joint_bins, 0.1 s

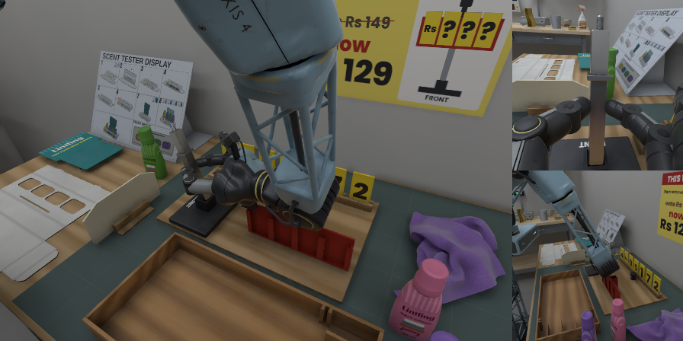R joints 51 61 27 108 38 75 -64, 559 -27 983, -10 98 -16, 99 10 1, 14, tips 0 -20 176, 30 103 174, 0 18 178, -30 100 174. Torso joints 575. Camera 262 -505 1349, 58 58 -57, 68 -73 -5

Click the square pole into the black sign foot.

128 128 128 127 128 129 128 1 128 128 128 128 128 128 128 128 128 128 128 128 128
